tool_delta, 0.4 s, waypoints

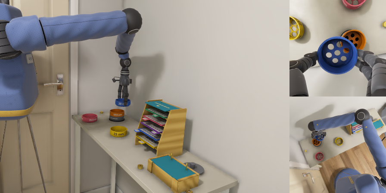R -121 386 1602, -1 100 -1, -29 1 96, 97, tips 0 -62 177, 15 58 178, -15 56 178. Base. Camera 541, 1 21 98, 100 -7 0

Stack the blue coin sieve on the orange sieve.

R524563530500500500485t500517500i500488500m500485499 B500500500
